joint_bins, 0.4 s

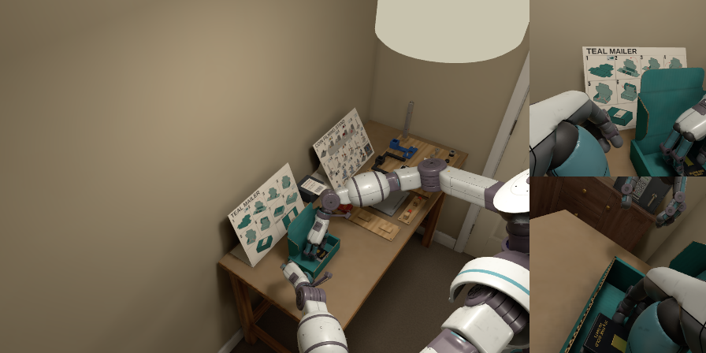R joints 88 20 -88 72 103 -54 -54, 739 92 23, 0 0 -100, -7 100 0, 49, tips 22 23 153, 30 92 154, 6 92 154. L joints 48 75 -48 117 48 -25 68, 657 294 143, 20 -56 -81, -98 -9 -18, 60, tips 21 -16 153, 30 -94 155, 6 -99 155. Torso joints 511. Base. Camera 35 973 1493, 56 -49 -66, -71 -70 -8

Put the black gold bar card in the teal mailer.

127 127 128 126 128 128 127 74 128 128 128 128 128 128 128 128 128 128 128 128 128 128 128 128 101 128 124 128 128 133 128 128 133 128 128 128 128 128
